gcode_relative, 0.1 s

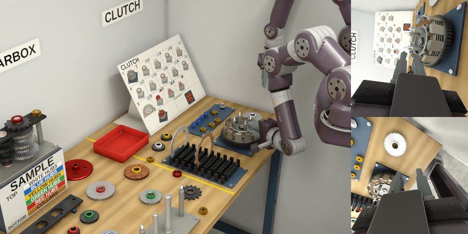R 352 -309 178, 0 0 -100, -88 -47 0, 30. L 358 -67 114, 72 -66 -22, -19 11 -97, 16. Base. Camera 90 1446 1019, 30 -81 -50, -94 -35 0

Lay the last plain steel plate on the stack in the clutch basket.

T2 G91 G1 X12.1 Y9.2 Z7.3 A0.7 B3.7 C0.2 S15.6
